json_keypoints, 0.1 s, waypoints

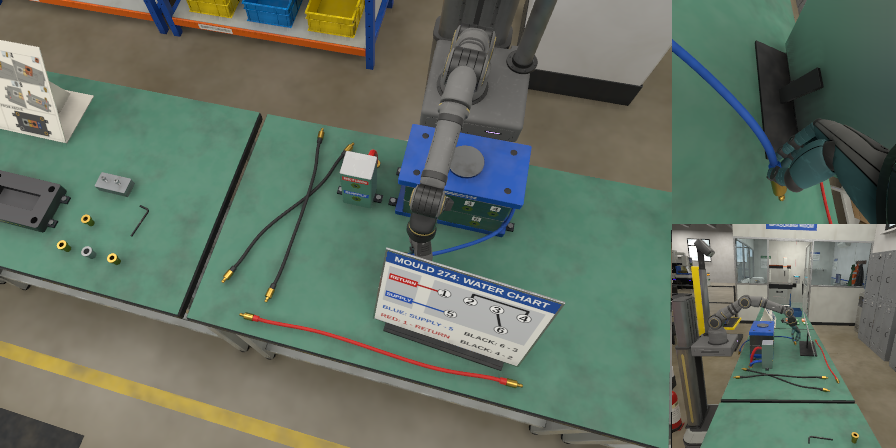R 631 -39 117, -18 -33 -93, 84 44 -32, 7, tips 13 27 104, 18 48 107, 3 47 105. Base. Camera 1066 -46 1268, -38 -16 -91, -25 97 -7
{"arm": {"points": [652.6, 0.2, 228.7, 619.6, -45.0, 121.7, 642.6, -33.2, 113.0], "thumb": [12.8, 27.4, 104.4], "index": [17.8, 47.8, 106.9], "middle": [3.2, 46.6, 104.9]}, "base": [0.0, 0.0, 0.000]}

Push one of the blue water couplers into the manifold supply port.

{"arm": {"points": [652.7, 0.0, 228.9, 622.7, -43.6, 120.7, 639.6, -34.9, 114.4], "thumb": [15.7, 51.9, 94.4], "index": [16.2, 26.9, 97.7], "middle": [3.9, 38.9, 100.9]}, "base": [0.4, 0.4, -0.001]}
